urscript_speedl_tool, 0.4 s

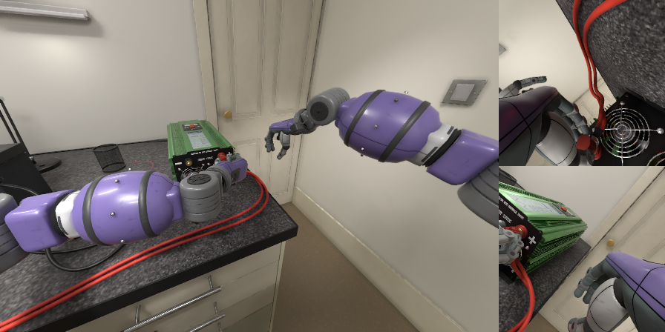R 86 223 508, -10 97 23, -53 -25 81, 29, tips 15 25 124, 24 70 126, 6 69 125, -10 40 66. L -76 233 459, -40 1 91, -90 -20 -39, 18, tips 15 -29 124, 24 -62 125, 6 -62 125, -10 -40 66. Base. Head 0 29. Camera 349, 0 48 88, 100 0 0

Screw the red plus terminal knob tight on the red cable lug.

speedl(in_tool([0.000, 0.000, 0.000, 0.00, 0.00, 0.00]), a=5) # right
rq_move(177) # right
set_thumb([0.000, 0.000, 0.000]) # right
set_index([0.000, 0.000, 0.000]) # right
set_middle([0.000, 0.000, 0.000]) # right
set_ring([0.000, 0.000, 0.000]) # right
speedl(in_tool([0.000, 0.000, -0.001, 0.00, 0.00, 0.06]), a=5) # left
rq_move(254) # left
set_thumb([0.011, -0.074, -0.032]) # left
set_index([-0.006, 0.033, -0.014]) # left
set_middle([-0.002, 0.033, -0.018]) # left
set_ring([0.000, 0.000, -0.010]) # left
set_base([0.000, 0.000, 0.000])
set_head([0.00, 0.00])
